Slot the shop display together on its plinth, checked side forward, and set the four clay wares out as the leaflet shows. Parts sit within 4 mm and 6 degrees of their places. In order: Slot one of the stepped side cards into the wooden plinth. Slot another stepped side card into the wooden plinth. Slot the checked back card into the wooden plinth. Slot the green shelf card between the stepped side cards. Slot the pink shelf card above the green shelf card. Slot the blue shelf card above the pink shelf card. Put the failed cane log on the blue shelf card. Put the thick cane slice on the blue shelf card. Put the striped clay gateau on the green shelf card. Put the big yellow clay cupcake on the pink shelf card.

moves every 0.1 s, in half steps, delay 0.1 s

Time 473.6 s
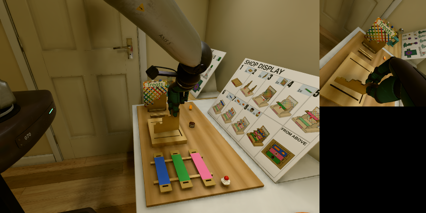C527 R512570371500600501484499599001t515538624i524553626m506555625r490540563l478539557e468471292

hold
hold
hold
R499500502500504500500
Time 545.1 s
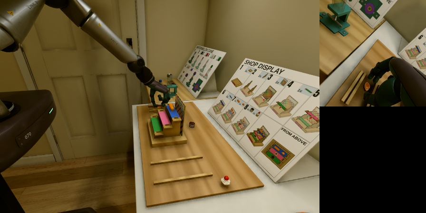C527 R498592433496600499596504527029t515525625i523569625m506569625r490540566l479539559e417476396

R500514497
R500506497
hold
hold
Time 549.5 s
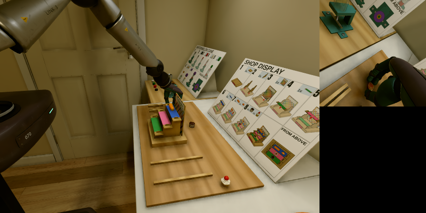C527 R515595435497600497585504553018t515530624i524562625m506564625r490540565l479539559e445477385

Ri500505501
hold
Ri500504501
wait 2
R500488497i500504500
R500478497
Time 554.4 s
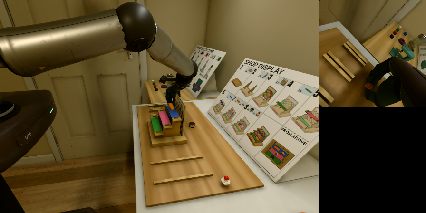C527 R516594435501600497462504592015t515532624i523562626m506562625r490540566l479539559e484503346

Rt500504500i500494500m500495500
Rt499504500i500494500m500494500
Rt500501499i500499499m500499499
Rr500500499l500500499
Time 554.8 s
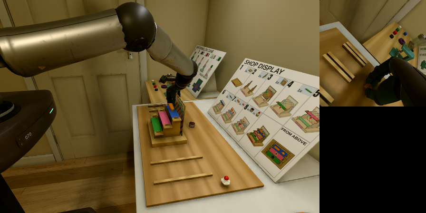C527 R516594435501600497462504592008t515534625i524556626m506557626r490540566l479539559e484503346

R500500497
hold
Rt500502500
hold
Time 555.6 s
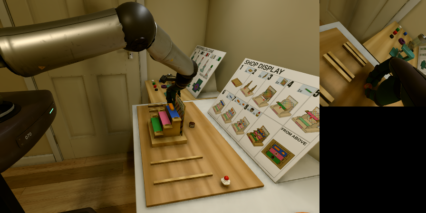C527 R516593434501600496462504592009t515533624i524558625m506558625r490540564l478539558e484503346

R474438452498478496500
R464426433498468493500
R458416418496462492500
R454412413496458492500
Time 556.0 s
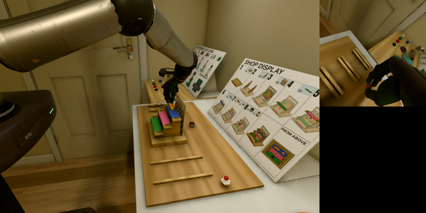C527 R512583427505600496451506587009t515533624i524558625m506558625r490541564l478539558e483494340

R454412410495456491500
R458418405495454491500
R465424403496454492500
R475440399496456492500
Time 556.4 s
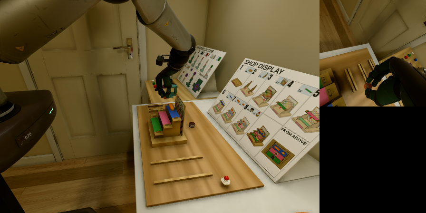C527 R505570412512599496431511572009t515533624i524558625m506558625r490541564l478539558e480481329

R488454393496456492500
R501472389496456492500
R514488383496456492500
R524502383499458492500
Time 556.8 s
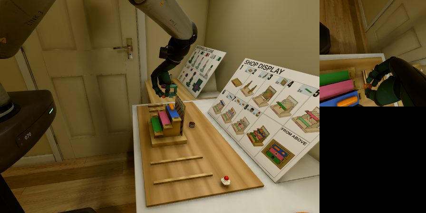C527 R503562395518598498416516553009t515534624i524558625m506558625r490541564l478539558e476473318

R529510390499460492500
R526512409499468494500
R521510432498476496500
R511506460
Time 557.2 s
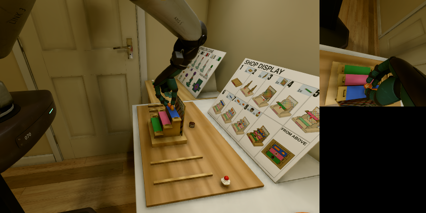C527 R508564379522598502408520534009t515534624i524558625m506558625r490541564l478539558e474472309

hold
R501500493
hold
hold
hold
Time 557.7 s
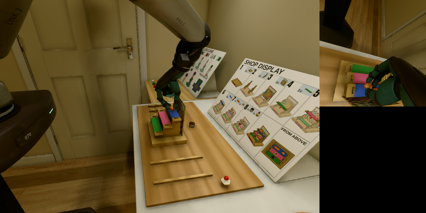C527 R509565375522597502407521530009t515534624i524558625m506558625r490541564l478539558e474472307

R501504498500494497500
R504512501498490496500
R507520501498488496500
R509526502498490496500
R507524501
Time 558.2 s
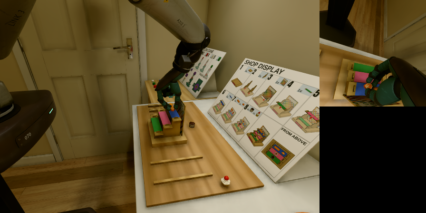C527 R510566375524597502406522526009t515534624i524558625m506558625r490541564l478539558e475473308

R506520499
hold
hold
hold
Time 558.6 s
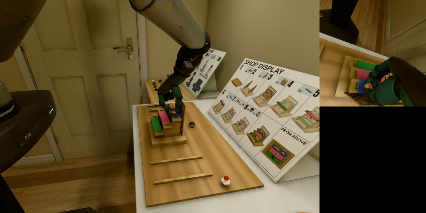C527 R512570375525597502406523523009t515534624i524558625m506558625r490541564l478539558e476475309

hold
Rt500501500
Rt501500500i500499500
Rt500498500i500502500m500502500
Rt500496500i500505500m500505500
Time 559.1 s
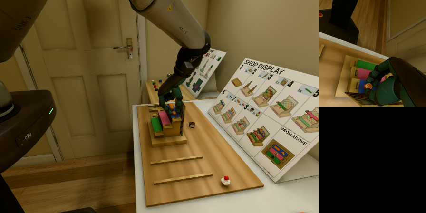C527 R512570375525597502406524523009t516533625i524558625m506558625r490541564l478539558e476475309

Rt500494500i500508500m500507500r500500501
Rt500496500l500500501
hold
Rt499500500r500500501
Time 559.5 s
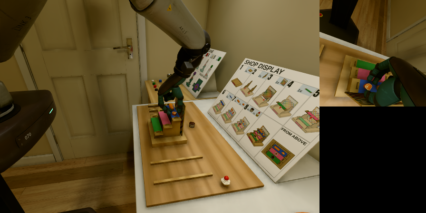C527 R512570375525597502406524523021t516528625i524565625m506564625r490541565l478539559e476475309

hold
hold
R494492501
R492484501502498501500
R490464503
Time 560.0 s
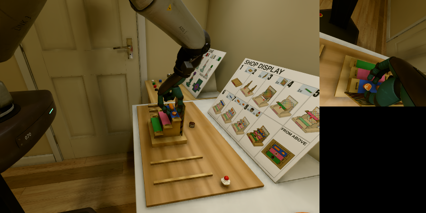C527 R511570376525597503406523523022t515528625i524566625m506565625r490541566l478539559e476475309

R493444502
R513422513500500500500
R536412526500504500500
R563422543499510504500
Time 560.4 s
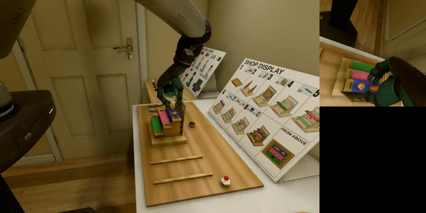C527 R512560377524597503405523523022t515528625i524566625m506565625r490541566l478539559e474472309

R580442553499518507500
R589474558500526513500
R591502556500534516500
R574538546502538517500
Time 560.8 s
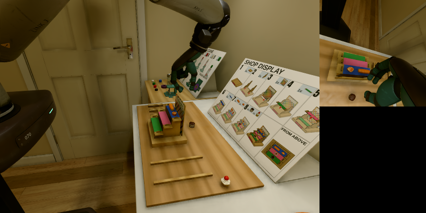C527 R525552385520598501407518533022t515528625i524566625m506565625r490541566l478539559e478476319

R552570531502540517500
R528598517503540515500
R513616506503540515500e527582496
R506622499503538515500
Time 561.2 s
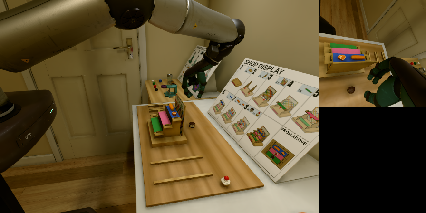C527 R533563391509600499416509553022t515528625i524566625m506565625r490541566l478539559e484491328

R501616498504534514500
R500594500504528511500
R498568499504520508500
R500540497502512504500
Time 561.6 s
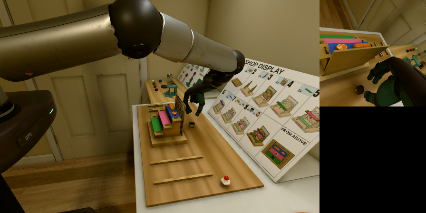C527 R533582391501600499426501568022t515528625i524566625m506565625r490541566l478539559e487503326

hold
hold
R498500499
hold
hold
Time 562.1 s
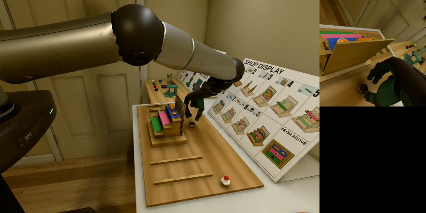C527 R533585391500600500429500570022t515528625i524566625m506565625r490541566l478539559e488506325

R498510496500502500500t500494500i500506500m500507500
R498522496
R499536494
R498540496501502498500
R497538498
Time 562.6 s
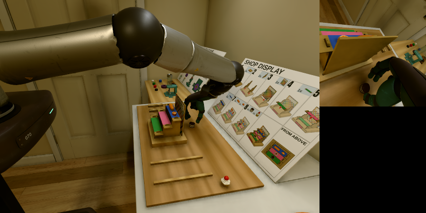C527 R534588391500600500430500571034t515522625i524571625m506572625r490541566l478539559e488508325

R498528499
R498516499
hold
hold
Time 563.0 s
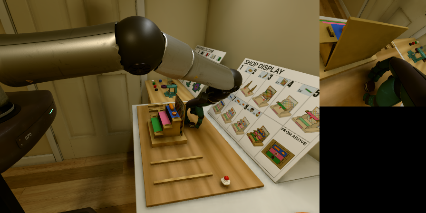C527 R534594391500600500430500572035t515522625i524572625m506572625r490541566l478539559e489511325

hold
Rt500507500i500496500m500495500
hold
Rt500507500i500496500m500495500
Rt500506500i500496500m500495500
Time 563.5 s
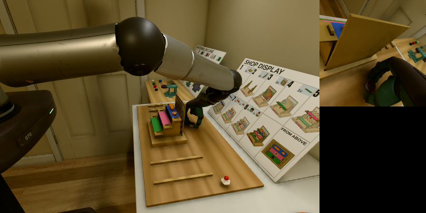C527 R534594391500600500430500572026t515527625i524569625m506568625r490541566l478539559e489511325

Rt500505500i500496500m500495500
Rt500505500i500496500m500495500
Rt500500499i500495500m501500500
Rt500504499i500499500m500499499
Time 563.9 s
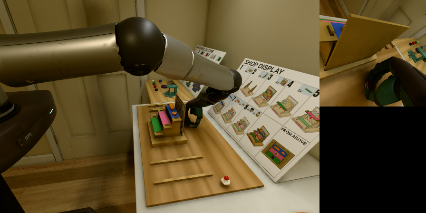C527 R534594391500600500430500572018t515531625i524565625m506564626r490541566l478539559e489511325

Ri499501500r500500499l501500499
Rt501504499r500500498
Ri499499499l500500498
hold
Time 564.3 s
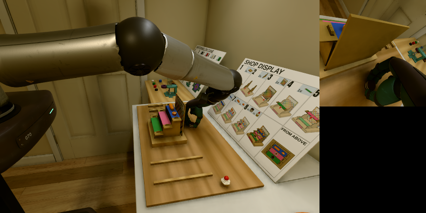C527 R534594391500600500430500572018t515532625i524566626m506565625r490541565l479539559e489511325

hold
hold
R497484498500502500500
R497466498500506500500
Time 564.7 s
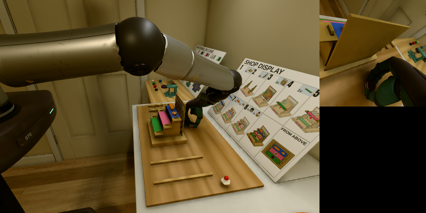C527 R534594391500600500430500572018t515532624i523565625m506564625r490541564l478539557e489511325

R492446497500516500500
R487432494500530500500
R482420494502540501500
R481412492502546501500t499503500i500499500
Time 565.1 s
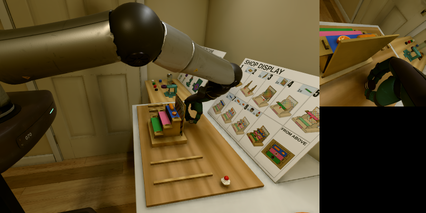C527 R533587390500600500436500577018t515532624i523565625m506564625r490541564l478539557e488504322

R481408492502550501500
R481408492500552500500
R481408492500552500500
R478410493500550500500e452410457
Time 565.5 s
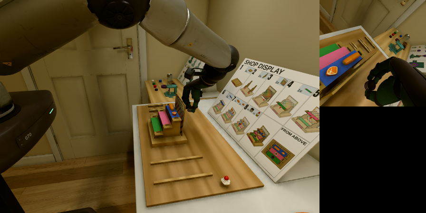C527 R530573389500600500459500591018t515532625i524565625m506564625r490541564l478539557e483488312

R478414493502550501500
R479422494502550501500
R481436492500552500500
R481450492500552500500
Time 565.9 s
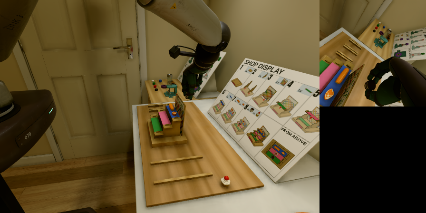C527 R527559389500600500487500599018t515532625i524565625m506565625r490541564l478539557e474473306

R479466494500550500500
R479478494500550500500
R479488494500550500500
R481494492500552500500
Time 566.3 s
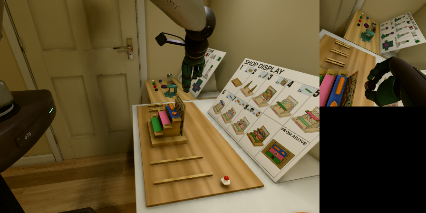C527 R524552388500600500516500599018t515532625i524565625m506565625r490541564l478539557e465462305

R481498492501552498500
R481498492501552498500
R479498494500550500500
R479498494500550500500
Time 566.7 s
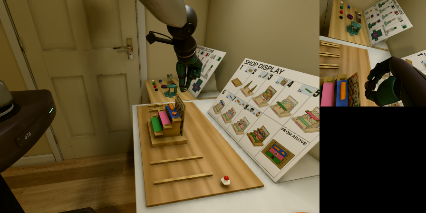C527 R521552387500600500544500590018t515532625i524565625m506565625r490541564l478539557e457452310

R479498494500550500500
R479498494498550499500
R481498492498552499500
R481496492500552500500
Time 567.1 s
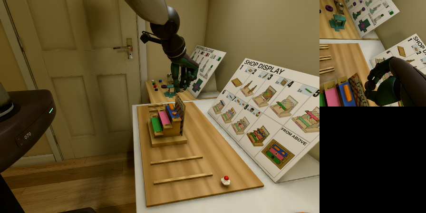C527 R518552386500600500568500574018t515532625i524565625m506565625r490541564l478539557e448445320

R481496492501552498500
R481496492501550498500
R479496494498550499500
R482496494498550499500
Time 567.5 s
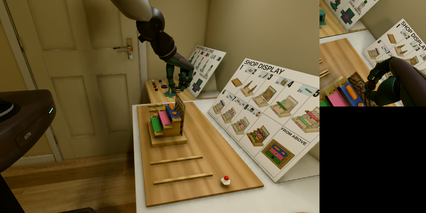C527 R515552385500600501586500551018t515532625i524565625m506565625r490541564l478539557e437440335

R482496494498552499500
R482496494500552500500
R481496492500552500500
R481496492498552499500
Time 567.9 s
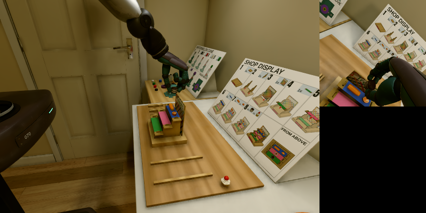C527 R512552384499600501597500524018t515532625i524565625m506565625r490541564l478539557e425440352

R481496492498552499500
R482496494498552499500
R482496494498550499500
R482498494498550499500
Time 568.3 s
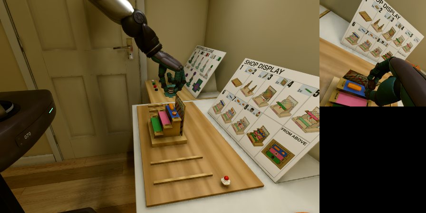C527 R509552383499600501600501495018t515532625i524565625m506565625r490541564l478539557e414445367

R481498492500550500500
R481498492500552500500
R481498492500552500500
R481502492500552500500
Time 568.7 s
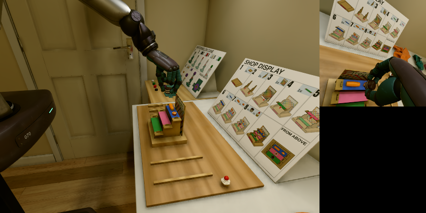C527 R506552383500600501594500466018t515532625i524565625m506565625r490541564l478539557e406451377

R479506494500550500500
R479512494500550500500
R481522492500550500500
R481532492499550502500
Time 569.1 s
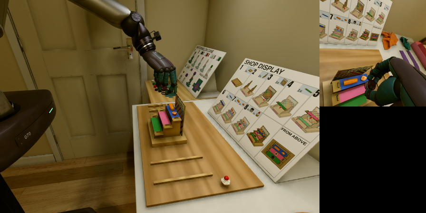C527 R503553382500600501580500441018t515532625i524565625m506565625r490541564l478539557e402458385

R481544492499552502500
R481552492499552502500
R481556492500550500500
R481558492500550500500
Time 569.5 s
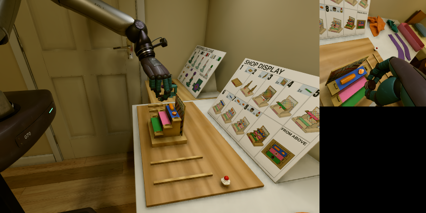C527 R500559381500600500560500420018t515532625i524565625m506565625r490541564l478539557e402467392

R481560492500550500500
R481560492500552500500
R482560494500550500500
R482556494500546500500
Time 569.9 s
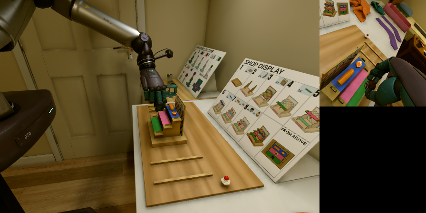C527 R497569380500600500534500406018t515532625i524565625m506565625r490541564l478539557e406477398

R485546493500538500500
R488532496502528501500
R491518495502518501500
hold
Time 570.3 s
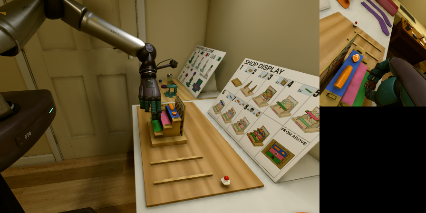C527 R495577379500600500512500401018t515532625i524565625m506565625r490541564l478539557e410484402

hold
hold
hold
R506506499499500502500
R509514502
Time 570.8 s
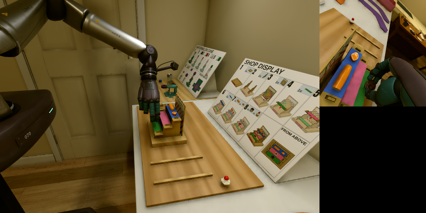C527 R494579379500600501508500400018t515532625i524565625m506565625r490541564l478539557e411485402

R509522502
R506522502
R503518500500498500500
R501514498
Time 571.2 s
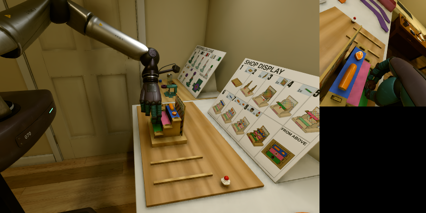C527 R495582380499600500508500400018t515532625i524565625m506565625r490541564l478539557e413487403

hold
hold
hold
hold
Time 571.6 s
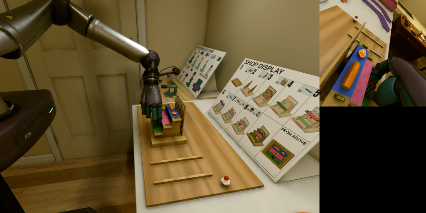C527 R496583380499600500509500400018t514532625i524565625m506565625r490541564l478539557e414488403

Rt500502499m500499500
Rt500499500i500499500m500499500
Rt500498500i500502500m500502500
Rt500496500i500505500m500505500
Rt500490500i500509500m500509500r500500501l500500501
Rt500492500i500505500m500505500
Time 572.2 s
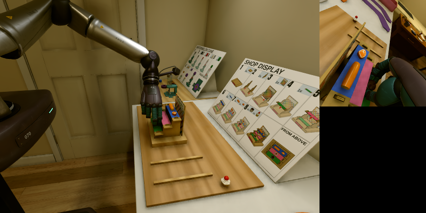C527 R496583380499600500509500400022t514529625i524567625m506567625r490541564l478539557e414488403

Rt501496500i500501500m500501500r500500502l500500502
Rt501500499i500498500l501500501
hold
hold
hold
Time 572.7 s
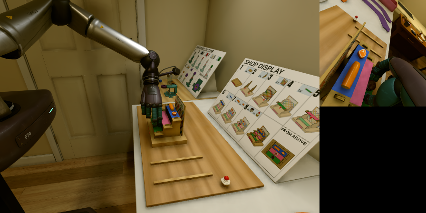C527 R496584380499600500509500400032t515523624i524571625m506571625r490541566l479539559e414488403

hold
R498490499t500499500i500501500m500501500
R500478497e490498500
R503458492e488486496
R509440482e496474489
R529426460
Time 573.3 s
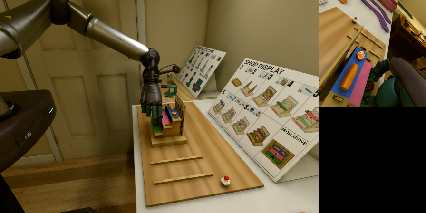C527 R496581380499600500508500400034t515522624i524572625m506572625r490541566l479539559e413487403

R548424436
R563432417
R569450409
R573476405
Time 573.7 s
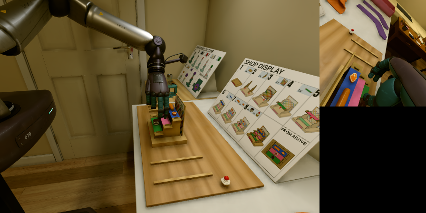C527 R503569372499600500508500400034t515522624i524572625m506572625r490541566l479539559e417481399

R574500403
R577522400500500497500
R576536397
R576544397
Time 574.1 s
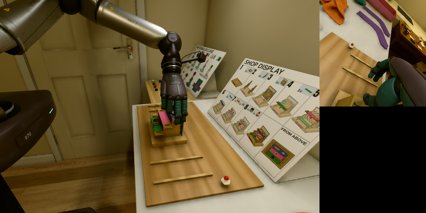C527 R515567356499600500508500400034t515522624i524572625m506572625r490541566l479539559e430481395

R576546397
R576548397
R578548398
R575546402
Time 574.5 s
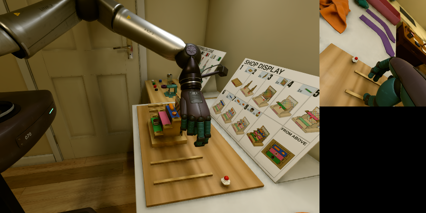C527 R528575339499600500508500400034t515522624i524572625m506572625r490541566l479539559e446486390

R570542408
R555534424
R540526443
R525514466
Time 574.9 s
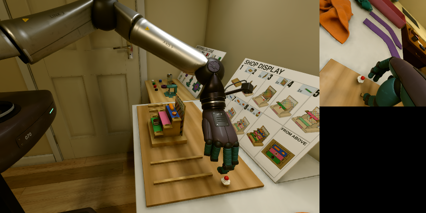C527 R540582324499600500508500400034t515522624i524572625m506572625r490541566l479539559e460493381

hold
hold
hold
hold
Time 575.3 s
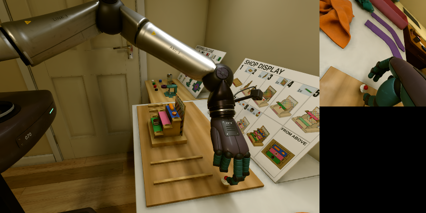C527 R543584320500600500508500400034t515522624i524572625m506572625r490541566l479539559e464495379

R497510498
R497524498
R497538498e508530503
R498542499e510534503
R498538499e509530502
